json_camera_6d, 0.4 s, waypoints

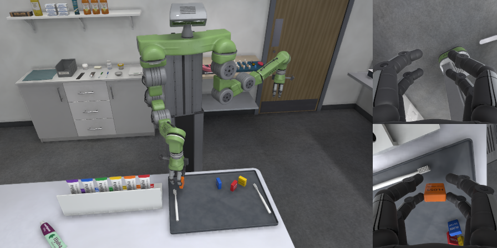R -40 269 1275, 2 84 54, 22 -54 82, 35, tips 19 -26 146, 18 25 147, -18 27 146, -18 -27 147. L 623 -210 1799, 1 84 55, -26 53 -81, 40, tips 18 28 147, 18 -28 147, -18 -28 146, -18 28 147. Base. Camera 1005, -1 -84 -55
{"right": {"position": [-0.040, 0.269, 1.275], "rotation": [-0.976, -0.098, 0.196, 0.218, -0.537, 0.815], "gripper": 0.035, "thumb": [0.019, -0.026, 0.146], "index": [0.018, 0.025, 0.147], "middle": [-0.018, 0.027, 0.146], "ring": [-0.018, -0.027, 0.147]}, "left": {"position": [0.623, -0.210, 1.799], "rotation": [0.964, 0.133, -0.229, -0.264, 0.529, -0.807], "gripper": 0.040, "thumb": [0.018, 0.028, 0.147], "index": [0.018, -0.028, 0.147], "middle": [-0.018, -0.028, 0.146], "ring": [-0.018, 0.028, 0.147]}, "base": [0.000, 0.000, 0.000]}

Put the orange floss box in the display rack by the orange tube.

{"right": {"position": [-0.162, 0.269, 1.273], "rotation": [-0.519, -0.454, 0.724, 0.854, -0.295, 0.427], "gripper": 0.036, "thumb": [0.019, -0.026, 0.146], "index": [0.018, 0.026, 0.147], "middle": [-0.018, 0.024, 0.146], "ring": [-0.018, -0.024, 0.146]}, "left": {"position": [0.624, -0.209, 1.800], "rotation": [0.964, 0.133, -0.229, -0.265, 0.529, -0.806], "gripper": 0.040, "thumb": [0.018, 0.028, 0.146], "index": [0.018, -0.028, 0.147], "middle": [-0.018, -0.028, 0.146], "ring": [-0.018, 0.028, 0.146]}, "base": [0.000, 0.000, 0.000]}
